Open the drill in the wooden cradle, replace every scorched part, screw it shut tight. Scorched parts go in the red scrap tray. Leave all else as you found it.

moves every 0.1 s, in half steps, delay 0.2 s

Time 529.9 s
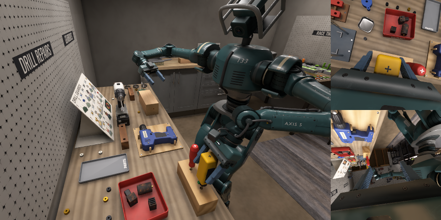C531 R499588473562550439570500571078e515559563 L536614337454587485470500595073e636562334

L510484503
L521462507
L533438509
L541424512500500498537
L543414513
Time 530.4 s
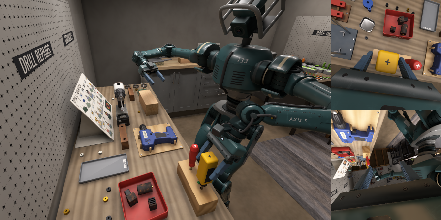C531 R499588473562550439570500571078e515559563 L541607338453587485470500595073e640559334

L541410512
L537410512
L531416511
L523432508e510478503
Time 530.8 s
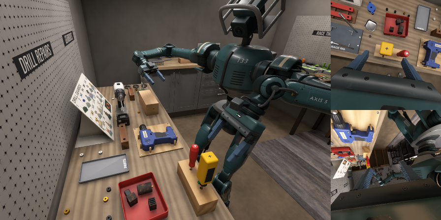C531 R499588473562550439570500571078e515559563 L549587341454587485470500595101e647555335

L514452504e504480503
L506476501
L502494500
L500500500
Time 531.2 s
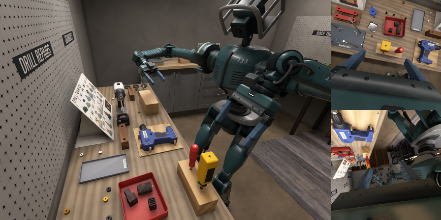C531 R499588473562550439570500571078e515560563 L553576342454588486470500595110e648551336

hold
hold
hold
hold
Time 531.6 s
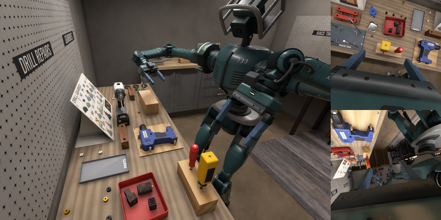C531 R499588473562550439570500571078e515560563 L553576342454588486470500595110e648551336

hold
hold
hold
hold
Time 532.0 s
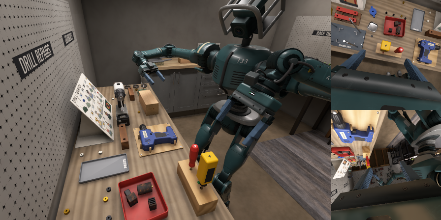C531 R499588473562550439570500571078e515560563 L553576342454588486470500595110e648551336

done
